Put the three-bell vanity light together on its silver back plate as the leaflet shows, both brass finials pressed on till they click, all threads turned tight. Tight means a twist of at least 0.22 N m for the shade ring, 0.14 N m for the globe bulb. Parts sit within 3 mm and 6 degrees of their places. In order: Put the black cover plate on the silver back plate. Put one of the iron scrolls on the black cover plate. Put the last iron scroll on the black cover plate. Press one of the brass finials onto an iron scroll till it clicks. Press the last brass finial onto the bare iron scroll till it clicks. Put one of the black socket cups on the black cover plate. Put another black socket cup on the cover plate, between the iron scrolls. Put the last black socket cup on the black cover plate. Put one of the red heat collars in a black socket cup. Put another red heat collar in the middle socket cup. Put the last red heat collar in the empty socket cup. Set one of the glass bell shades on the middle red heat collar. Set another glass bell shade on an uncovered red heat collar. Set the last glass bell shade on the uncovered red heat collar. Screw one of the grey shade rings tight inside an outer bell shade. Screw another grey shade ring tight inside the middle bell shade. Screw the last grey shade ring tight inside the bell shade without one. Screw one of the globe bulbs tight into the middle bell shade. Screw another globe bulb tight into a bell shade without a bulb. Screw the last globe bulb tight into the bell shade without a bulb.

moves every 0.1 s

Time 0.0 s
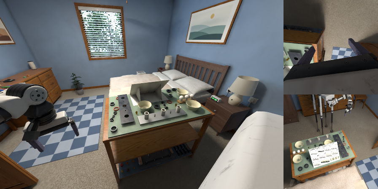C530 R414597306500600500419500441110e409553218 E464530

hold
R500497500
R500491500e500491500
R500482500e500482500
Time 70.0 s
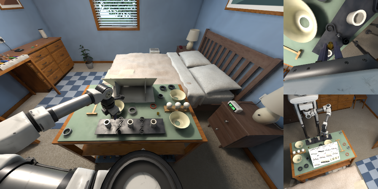C545 R456639326500600500578500437019e414558250 E500545

R526523482
R513520491
R505511497
hold
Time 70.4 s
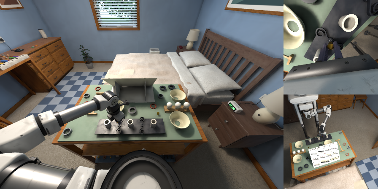C545 R462645323501600500578500437019e413560252 E500545

hold
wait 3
R500500501
hold
hold
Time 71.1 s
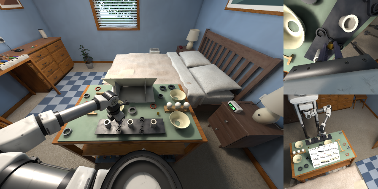C545 R462645323501600500578499437019e413560252 E500545

hold
R500501500500500501500
R499502500
R499504500
R499504500
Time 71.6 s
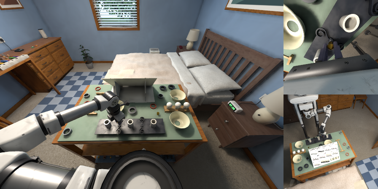C545 R461646323500600500578500437019e413561252 E500545

R500505500500500501500
R500505500
R501505500
R500505500
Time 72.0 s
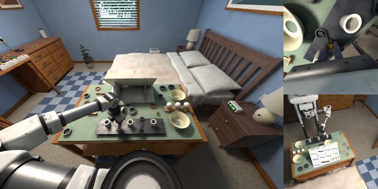C545 R461648323499600500578501437019e413561253 E500545

R500505500
R500505500
R500505500
R500505500
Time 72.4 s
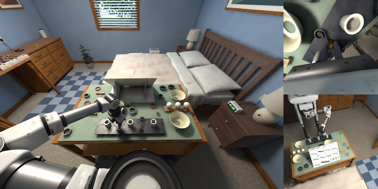C545 R461650323499600500578501437019e413563254 E500545

R500504500
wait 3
R500502500
R500503500
R500505500
